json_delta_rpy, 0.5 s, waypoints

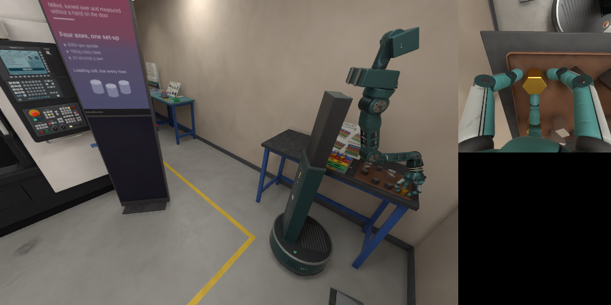R 501 -1 34, 0 0 -100, -49 87 0, 48, tips 0 -32 153, 28 16 153, -28 16 152. Base. Camera -509 -1096 775, -17 85 -50, 97 22 4

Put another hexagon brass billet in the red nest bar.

{"arm": {"position": {"x": 0.2, "y": 0.3, "z": 0.5}, "rotation": {"roll": 0.0, "pitch": -0.1, "yaw": -0.5}, "grip": 0.12, "thumb": {"thumb_x": 0.0, "thumb_y": 8.0, "thumb_z": -0.9}, "index": {"index_x": -6.4, "index_y": -3.5, "index_z": -0.8}, "middle": {"middle_x": 6.3, "middle_y": -3.9, "middle_z": -0.1}}, "base": {"forward": 0.2, "left": 0.0, "turn_left": 0.0}}
